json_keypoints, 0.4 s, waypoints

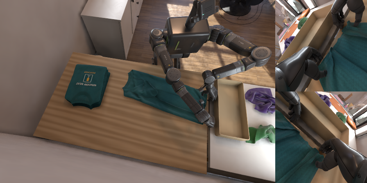R 632 88 17, -1 -7 -100, 14 99 -7, 40, tips 15 19 124, 21 74 125, 4 75 126, -13 75 121, -27 77 110. L 448 157 17, -5 -5 -100, -72 -69 7, 42, tips 15 -18 124, 21 -75 125, 4 -76 125, -13 -76 122, -27 -78 109. Base. Camera 819 -403 1070, -40 2 -92, 7 100 -1
{"right": {"points": [633.4, 96.0, 136.9, 628.2, 58.2, 19.2, 636.8, 117.6, 15.1], "thumb": [14.8, 19.4, 124.5], "index": [21.0, 74.4, 125.2], "middle": [4.0, 74.7, 125.7], "ring": [-12.5, 75.2, 121.4], "little": [-27.3, 76.6, 109.5]}, "left": {"points": [454.2, 163.3, 137.1, 426.1, 135.9, 19.5, 470.8, 179.1, 15.3], "thumb": [14.9, -18.0, 124.1], "index": [21.1, -75.2, 125.0], "middle": [4.2, -75.5, 125.2], "ring": [-12.5, -76.0, 121.7], "little": [-27.1, -78.4, 108.9]}, "base": [0.0, 0.0, 0.000]}

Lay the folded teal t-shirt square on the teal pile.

{"right": {"points": [632.3, 94.9, 136.3, 627.3, 58.0, 18.6, 635.6, 115.4, 14.6], "thumb": [14.8, 22.4, 124.5], "index": [21.0, 72.4, 125.2], "middle": [4.0, 71.8, 125.6], "ring": [-12.5, 72.7, 121.3], "little": [-27.3, 74.7, 109.5]}, "left": {"points": [454.3, 163.1, 137.7, 427.1, 136.3, 20.0, 470.7, 178.5, 16.0], "thumb": [14.9, -20.4, 124.1], "index": [21.1, -73.3, 125.0], "middle": [4.2, -73.0, 125.1], "ring": [-12.5, -74.1, 121.7], "little": [-27.1, -75.5, 108.9]}, "base": [0.0, 0.1, 0.000]}
